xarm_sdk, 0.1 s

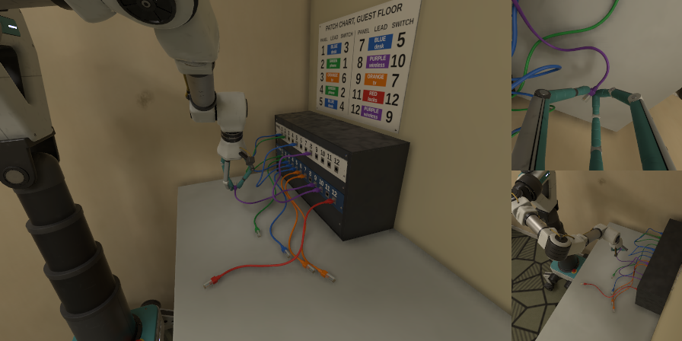R 493 40 896, -3 36 -93, -100 7 5, 7, tips 0 -21 199, 4 1 200, -4 0 200. Base. Camera 395 -685 1262, 22 89 -40, 96 -27 -6
arm.set_servo_cartesian([492.7, 39.6, 895.5, 176.7, 21.2, -94.9])
arm.set_gripper_position(33)
arm.move_thumb(0.0, -21.2, 198.6)
arm.move_index(4.0, 1.4, 199.6)
arm.move_middle(-4.1, 0.4, 199.9)
base.move(0.0, 0.0, 0.0)

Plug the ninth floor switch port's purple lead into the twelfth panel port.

arm.set_servo_cartesian([496.2, -9.9, 934.7, 176.2, 25.3, -106.6])
arm.set_gripper_position(61)
arm.move_thumb(0.0, -12.8, 196.5)
arm.move_index(-10.2, -5.7, 193.5)
arm.move_middle(11.1, -6.7, 193.5)
base.move(0.0, -0.1, 0.0)
